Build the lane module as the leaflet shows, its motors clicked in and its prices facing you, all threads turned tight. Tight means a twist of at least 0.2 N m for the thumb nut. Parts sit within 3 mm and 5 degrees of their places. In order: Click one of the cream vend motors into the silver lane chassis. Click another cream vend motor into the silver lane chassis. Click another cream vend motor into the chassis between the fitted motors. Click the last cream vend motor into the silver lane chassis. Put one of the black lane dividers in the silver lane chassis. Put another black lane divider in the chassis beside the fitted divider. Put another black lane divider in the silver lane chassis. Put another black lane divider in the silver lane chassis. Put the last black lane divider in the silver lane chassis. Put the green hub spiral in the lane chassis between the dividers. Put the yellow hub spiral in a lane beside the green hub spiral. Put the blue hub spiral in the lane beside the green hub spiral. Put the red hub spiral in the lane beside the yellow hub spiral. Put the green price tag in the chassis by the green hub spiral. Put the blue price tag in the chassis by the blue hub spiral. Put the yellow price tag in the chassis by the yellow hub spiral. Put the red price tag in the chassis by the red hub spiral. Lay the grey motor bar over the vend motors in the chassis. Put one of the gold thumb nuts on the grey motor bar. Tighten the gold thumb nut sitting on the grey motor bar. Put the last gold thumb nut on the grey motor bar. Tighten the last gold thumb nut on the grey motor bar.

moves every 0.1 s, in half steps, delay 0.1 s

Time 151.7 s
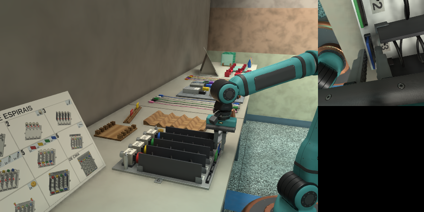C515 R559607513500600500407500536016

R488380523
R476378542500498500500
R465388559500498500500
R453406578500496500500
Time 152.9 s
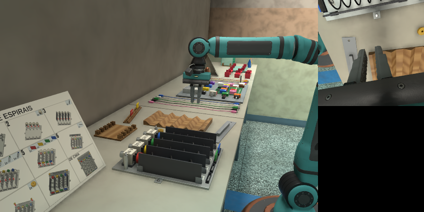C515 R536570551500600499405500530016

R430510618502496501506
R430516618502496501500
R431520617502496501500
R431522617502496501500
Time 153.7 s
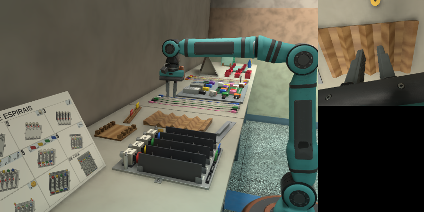C515 R512576592500600499403501526022

R432526613502496501500
R432526613
R432526613502496501500
R432526613
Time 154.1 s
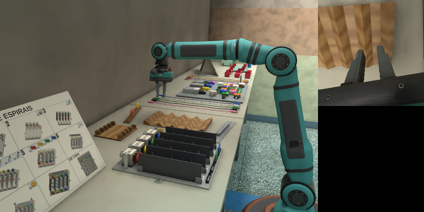C515 R500581612501600500403501523022

R432526613502496501500
R432526613
R433526611500496500500
R433524611
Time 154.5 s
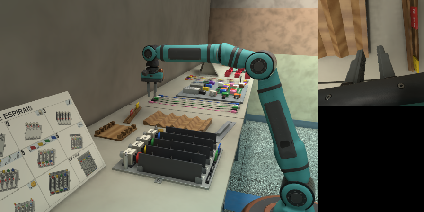C515 R489585632501600500402501521022

R433524611501496503500
R433526611501496503500
R435530607
R443534591
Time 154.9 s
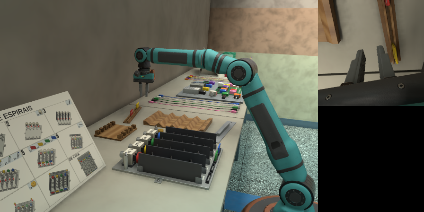C515 R477590652500600500402500519022

R457536573502498501500
R477524540
R491510516
hold
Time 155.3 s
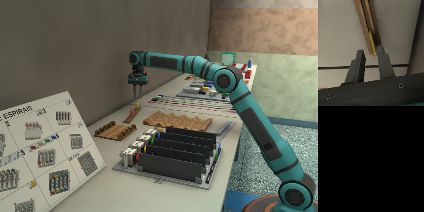C515 R468597666500600500402500518022

R501496498500500500500
hold
hold
R502516496
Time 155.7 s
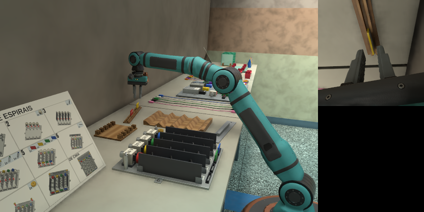C515 R468597667500600500402500517022

R502534496
R502548496
R501546498500498500500
R501538498
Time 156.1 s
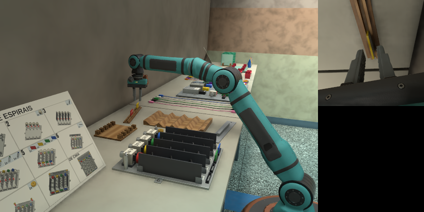C515 R468602667500600500402500517022

R501530498
hold
R503506497
hold
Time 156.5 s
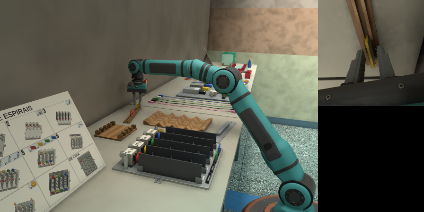C515 R468608667500600500401500517022

hold
R501496498
R501496498500500500478
hold
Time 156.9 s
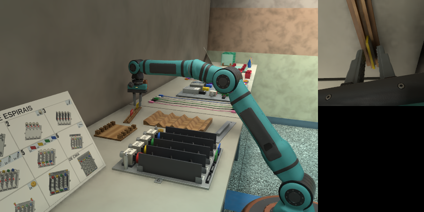C515 R468609666500600500401500517022

hold
hold
R502492496
R503466493
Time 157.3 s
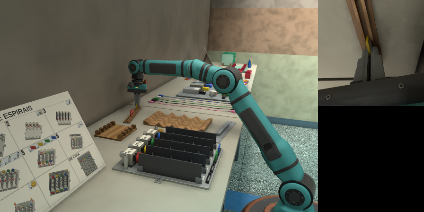C515 R468608666500600500401500517003

R509436482
R521420453502502501500
R538424418
R546440391500504500500
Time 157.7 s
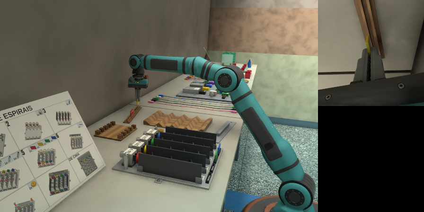C515 R470599662500600500401500517003

R554452379
R554464377
R555468376500502500500
R555470376500504500500
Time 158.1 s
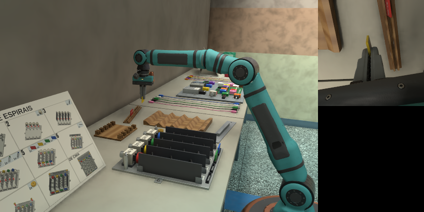C515 R478592642500600500402500519003

R556470374
R556470374500504500500
R556470374
R555470376500504500500
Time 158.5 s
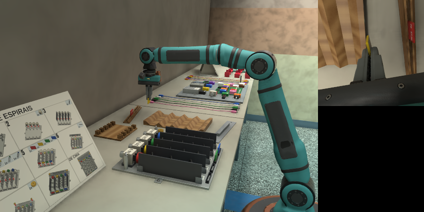C515 R487587620500600501402500521003

R555470376
R555470376498504499500
R556470374498504499500
R555470376498504499500
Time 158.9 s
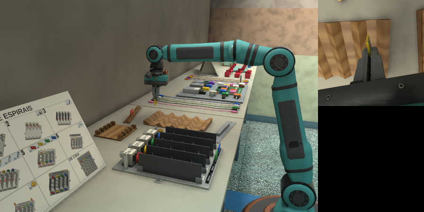C515 R495583601500600501403500523003

R555472376498504499500
R555472376
R555472376500504500500
R555470376500504500500
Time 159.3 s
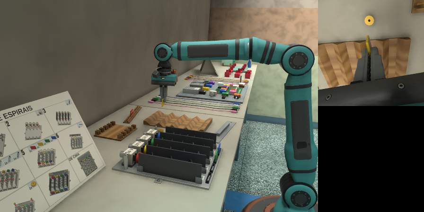C515 R505578577500600500403500525003

R555472376
R556476374498504499500
R556478374
R556480374498504499500
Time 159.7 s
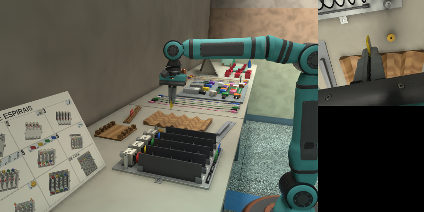C515 R514574555500600501404500528003

R555482376498504499500
R555486376
R558490374498504499500
R558494374
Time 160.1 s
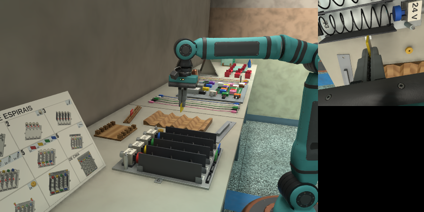C515 R523571533500600501405500530003

R558500374500504500500
R556506374
R555514376498504499500
R554526377
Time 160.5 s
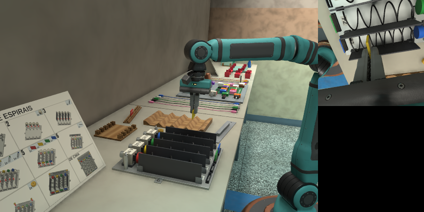C515 R533572511500600501405500532003

R551538380497504501500
R549556386
R545570395
R538592416498502499500
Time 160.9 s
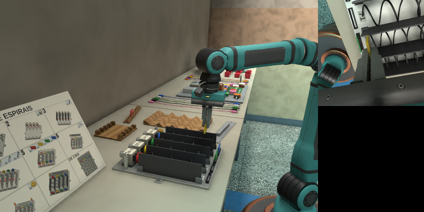C515 R541579491500600501406499534003

R531606435
R519606458498504499500
R512590477
R506556491
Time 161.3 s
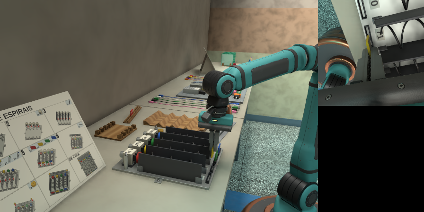C515 R546595480500600501406500535003

R503526499
hold
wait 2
R501506503
R501516503
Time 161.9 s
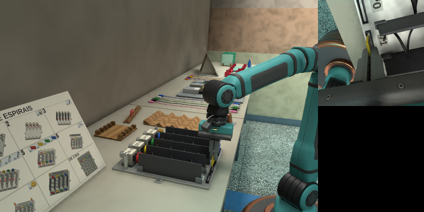C515 R546602479500600500407500536003

R501522503
R502522501
R504520502
R504518502
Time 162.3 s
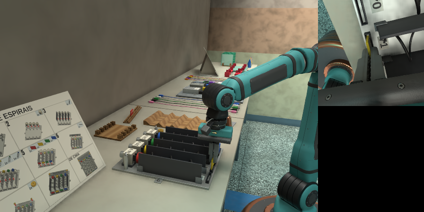C515 R546606479500600500407500536003

R502512501
hold
hold
R502500501500500500513
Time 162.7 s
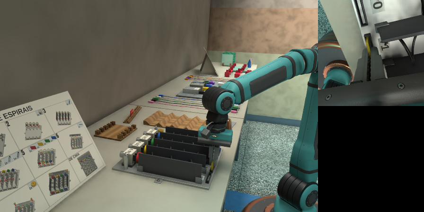C515 R546608479500600500407500536003

hold
hold
hold
R501492503
R501464503
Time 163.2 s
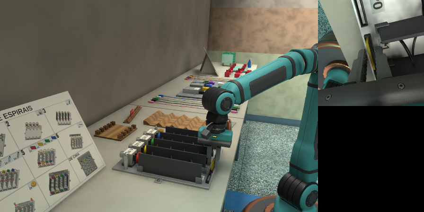C515 R546608479500600500407500536016

R500428504500498500500
R495392513
R487376527
R475376546500498500500
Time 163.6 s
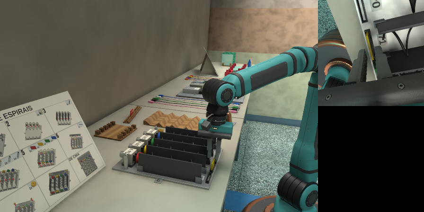C515 R546599480500600500406500535016

R465384566500496500500
R454402587
R446422601500496500500
R439444613500496500500
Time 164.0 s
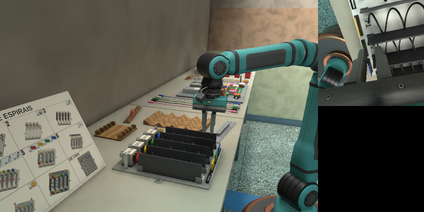C515 R541581488500600500406500534016

R435460618
R432476624502496501500
R432486624502496501500
R432496625502496501500
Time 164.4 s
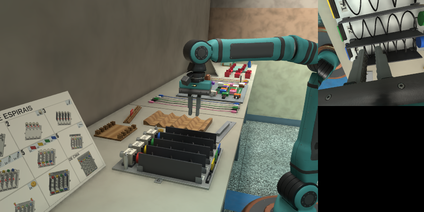C515 R531571507501600499405501532016

R430502625502496501506
R430510625502496501500
R432514625502496501500
R432520625502496501500
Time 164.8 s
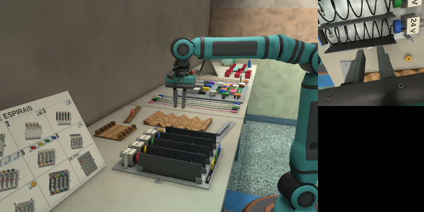C515 R517571531501600499404501529022

R432522624502496501500
R430526623502496501500
R431528621502496501500
R430530623502496501500
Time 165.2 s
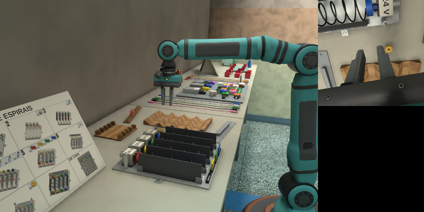C515 R506574552501600500403501526022

R433530622502496501500
R433528622501496503500
R433528622499496502500
R433530622500496500500
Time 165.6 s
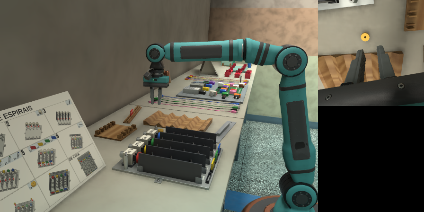C515 R494579573501600500403501524022

R431530621502496501500
R432530619502496501500
R432526619502496501500
R434528620
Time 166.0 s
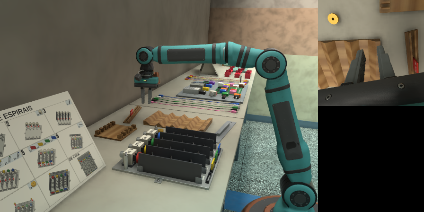C515 R482585594500600500402500521022

R432528619502496501500
R435530618
R434530614
R445536598500498500500
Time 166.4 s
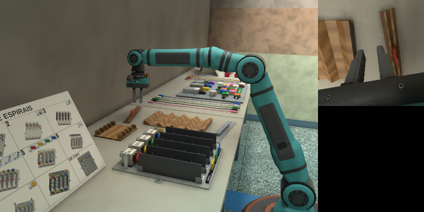C515 R470590615501600500402501519022

R458536578
R476526544
R491510518
hold
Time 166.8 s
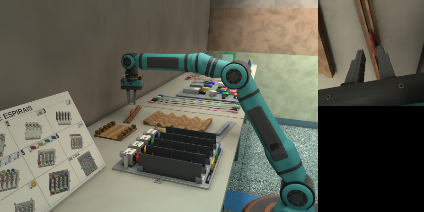C515 R462596631501600499402501518022

hold
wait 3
R502496496
hold
hold
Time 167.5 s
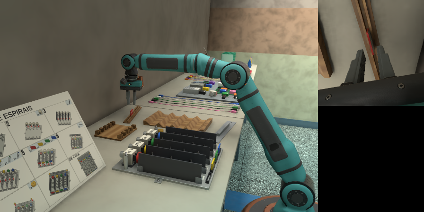C515 R462597631501600500402501518022

R503516497502498501500
R504534495
R504548495
R503546497499498502500
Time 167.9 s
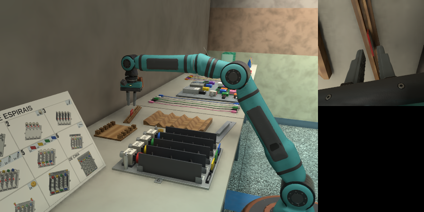C515 R462599631500600500401500517022

R501540498
R503532499
R501518498
hold
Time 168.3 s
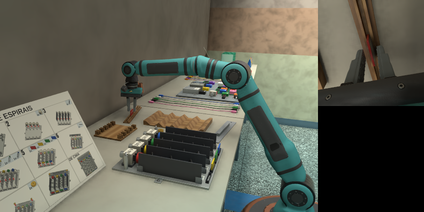C515 R462606631500600500401500516022

hold
hold
R501496498500500500478
hold
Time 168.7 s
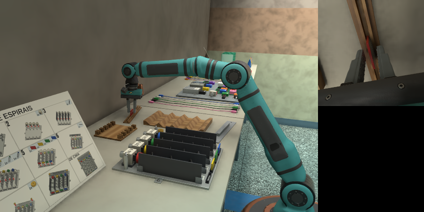C515 R462608631500600500401500516022

hold
R503498497
R504482495
R506452490
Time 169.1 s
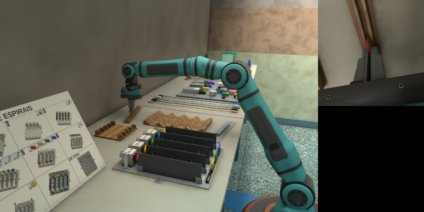C515 R462608631500600500401500516003

R514428471
R529420439502502501500
R544430408
R554442388500504500500
